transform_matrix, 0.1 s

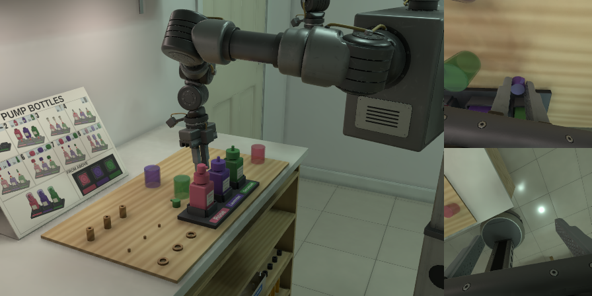R 489 -311 298, 0 0 -100, 0 -100 0, 110. L 540 200 65, -14 0 -99, 1 -100 0, 21. Base. Camera -285 1118 595, 59 -72 -36, -77 -63 0
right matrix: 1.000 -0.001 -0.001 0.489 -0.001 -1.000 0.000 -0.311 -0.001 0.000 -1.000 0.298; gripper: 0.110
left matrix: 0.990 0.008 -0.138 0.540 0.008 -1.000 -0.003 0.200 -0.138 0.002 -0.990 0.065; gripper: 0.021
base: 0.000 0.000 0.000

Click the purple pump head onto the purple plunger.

left matrix: 0.936 -0.326 -0.131 0.527 -0.323 -0.945 0.043 0.207 -0.138 0.002 -0.990 0.111; gripper: 0.010
